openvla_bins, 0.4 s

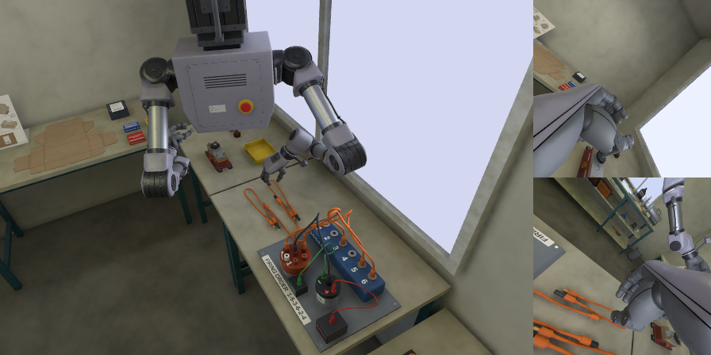R 29 13 1498, -1 62 79, -95 25 -20, 23, tips 15 28 125, 22 66 125, 5 66 126, -11 40 66, -27 38 60. L -347 -214 1589, 67 -45 59, 74 48 -47, 29, tips 14 -25 124, 22 -69 125, 5 -69 125, -11 -40 66, -27 -38 59. Base. Camera 1983, -6 -77 -64

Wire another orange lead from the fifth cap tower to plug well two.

128 128 128 128 128 128 62 128 128 128 128 128 128 128 128 128 128 128 128 128 128 128 128 128 128 128 128 128 77 128 128 128 128 128 128 128 128 128 128 128 128 128 128 128 132 128 155
